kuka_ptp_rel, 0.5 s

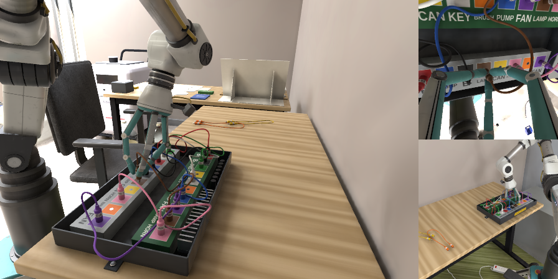R joints 8 130 -10 132 -63 72 12, 286 -352 63, -33 -12 -94, -89 -30 35, 8, tips 0 -10 198, 9 4 198, -9 6 199. Torso joints 154. Base. Camera 187 -887 346, 44 82 -36, 89 -46 2

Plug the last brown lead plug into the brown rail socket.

PTP_REL {A1 -0.98, A2 -0.17, A3 0.34, A4 -0.56, A5 -0.29, A6 -0.27, A7 -0.06}
GRIP(8.0)
